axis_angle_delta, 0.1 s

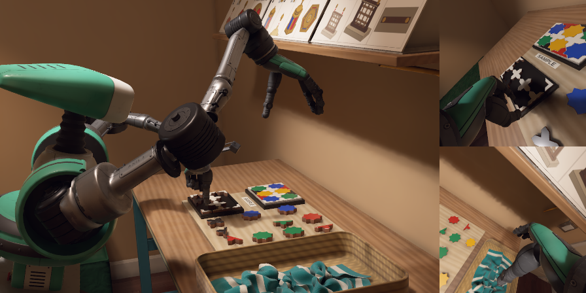R 585 -76 388, 0 0 -100, 100 0 0, 96, tips 15 -12 123, 21 106 124, 4 106 125, -13 107 122, -28 104 102. L 450 347 69, 1 0 -100, -9 -100 0, 13, tips 15 -27 124, 15 -67 126, 7 -43 74, -10 -40 66, -21 -39 59. Base. Camera 148 -1398 636, 19 95 -23, 98 -21 -6

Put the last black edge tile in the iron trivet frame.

right position: 0.0 0.0 0.0
left position: 0.2 -5.1 0.1; rotation: 0.01 0.00 -1.00 3.5; gripper: 1.3; thumb: 0.0 0.0 0.0; index: 0.0 0.0 0.0; middle: 0.0 0.0 0.0; ring: 0.0 0.1 0.0; little: 0.1 0.0 0.0
base: 0.0 0.0 0.0
